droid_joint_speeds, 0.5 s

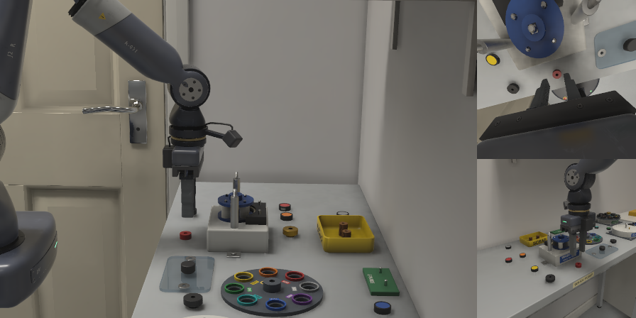R joints -10 27 103 0 50 13, 429 64 911, -1 0 -100, -5 -100 0, 31. Torso joints 483. Camera 499 -1178 1340, 2 96 -26, 100 -1 1

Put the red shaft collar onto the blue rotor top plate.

[0.00, 0.07, 0.05, 0.00, -0.13, 0.00, 0.71, 0.000]
